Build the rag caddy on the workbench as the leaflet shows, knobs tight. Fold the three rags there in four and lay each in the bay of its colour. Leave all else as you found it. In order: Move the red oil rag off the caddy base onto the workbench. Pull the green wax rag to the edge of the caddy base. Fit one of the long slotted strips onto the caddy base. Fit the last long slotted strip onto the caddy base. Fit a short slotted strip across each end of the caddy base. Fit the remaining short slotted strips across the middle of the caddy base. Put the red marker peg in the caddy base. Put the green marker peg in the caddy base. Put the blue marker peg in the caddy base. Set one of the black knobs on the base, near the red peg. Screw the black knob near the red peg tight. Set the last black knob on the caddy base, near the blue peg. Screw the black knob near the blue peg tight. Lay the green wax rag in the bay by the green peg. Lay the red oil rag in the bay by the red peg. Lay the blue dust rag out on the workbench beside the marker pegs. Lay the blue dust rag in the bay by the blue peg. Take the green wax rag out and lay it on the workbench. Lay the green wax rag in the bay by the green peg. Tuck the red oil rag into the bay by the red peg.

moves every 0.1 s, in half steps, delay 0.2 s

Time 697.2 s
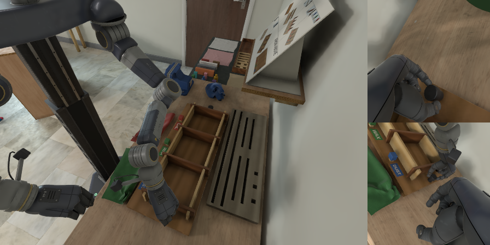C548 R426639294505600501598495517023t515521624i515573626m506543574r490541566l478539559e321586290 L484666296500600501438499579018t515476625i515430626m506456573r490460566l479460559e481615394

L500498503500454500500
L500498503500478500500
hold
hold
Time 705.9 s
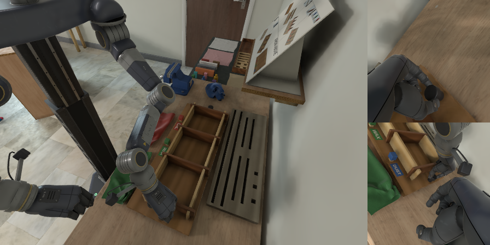C548 R426639294505600501598495517023t515521624i515573626m506543574r490541566l478539559e321586290 L484666296500600501424500565011t515471624i515435626m507456571r490460563l479461557e478616392

Lm500500497r500500497l500500498
Lm500500497r500500497l500500498
hold
Lm500500497r500499498l500499498
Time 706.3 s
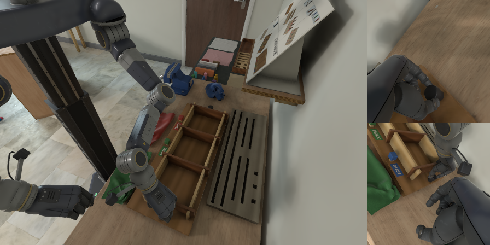C548 R426639294505600501598495517023t515521624i515573626m506543574r490541566l478539559e321586290 L484666296500600501424500565011t515471624i515434626m507456567r490460559l479461554e478616392

hold
Lm500500497r500499498l500499498
hold
hold
Lm499499499r499498499l500499499
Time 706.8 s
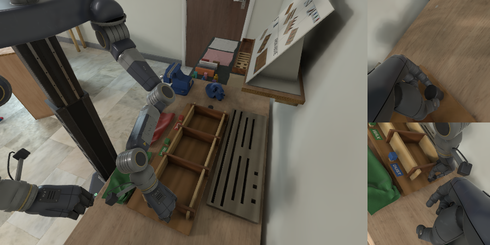C548 R426639294505600501598495517023t515521624i515573626m506543574r490541566l478539559e321586290 L484666296500600501424500565011t515471624i515434626m507456563r490459557l478459552e478616392

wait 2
Lt501481494i503520494
Lt499500500i500501500m501501500r500501500
Lt500501500i500499500
Lt500502500i500498500
Lt500503500i500497500
Lt500504500i500496500m499500503r500500502l500501501
Lt500503500i500498500m499501506r500501504l501503503
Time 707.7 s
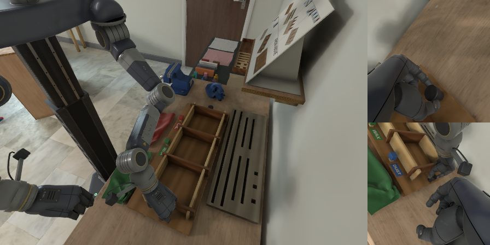C548 R426639294505600501598495517023t515521624i515573626m506543574r490541566l478539559e321586290 L484666296500600501424500565015t515474625i515432626m507456562r490458556l478458551e478616392

Lt500501500i500500499m500502507r500501507l501502505
Lt500499500m500501507l501501503
Li500501500r500500504l500500502
Lm500499504l500500502
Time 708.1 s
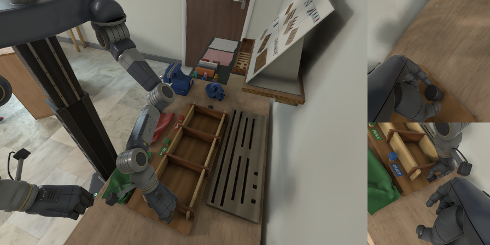C548 R426639294505600501598495517023t515521624i515573626m506543574r490541566l478539559e321586290 L484666296500600501424500565018t515477625i515430625m507458569r490460562l478461555e478616392

Lm500499502r500500502
Lr500500502l501500502
Lm500499501
L500494503500498500500t500502500i500498500l500500502
L500484503499496499500
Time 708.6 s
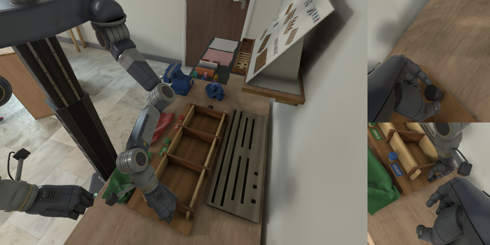C548 R426639294505600501598495517023t515521624i515573626m506543574r490541566l478539559e321586290 L484666296500600501424500565018t515476625i515430626m507457573r490460566l479461558e478616392

L499476501497490500500t500503500i500497500l500500501
L499470501499484501500
L499468501500478500500t500503500i500497500
L500472503500476500500
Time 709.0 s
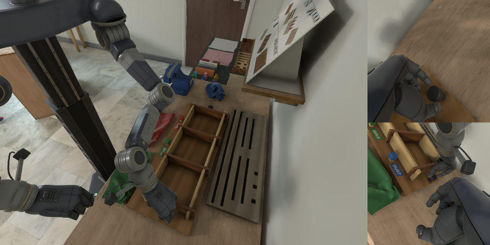C548 R426639294505600501598495517023t515521624i515573626m506543574r490541566l478539559e321586290 L484663296500600500420500561022t515479625i515427626m507456574r490460566l478461559e477615390

L499476501500474500500t500504500i500497500
L500476503500474500500
L499476501500474500500t500503500i500497500
L499476501500474500500
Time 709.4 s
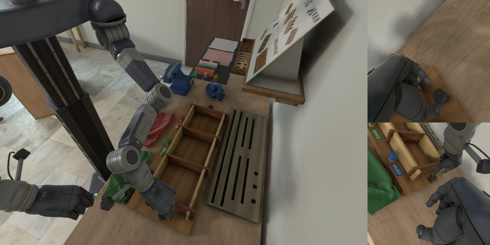C548 R426639294505600501598495517023t515521624i515573626m506543574r490541566l478539559e321586290 L484657296500600500411500545027t515482625i515424626m507456574r490460566l478461560e475613385

L499478501501478499500t500502500
L499484504501484499500
L500490503500490500500
hold
